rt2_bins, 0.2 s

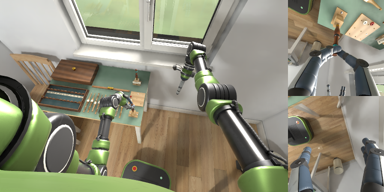R 681 -56 286, 9 1 -100, 99 -14 9, 126, tips 0 -75 146, 12 74 147, -12 74 147. L 487 229 182, 24 -45 -86, 88 47 0, 0, tips 0 10 144, 12 4 141, -12 -12 148. Camera 102 21 1034, 48 15 -86, 29 -96 0

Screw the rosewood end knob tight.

0 128 128 128 128 128 128 0 128 128 128 128 128 128 128 128 128 130 129 129 128 128 128 255 128 143 137 128 124 131 128 112 137
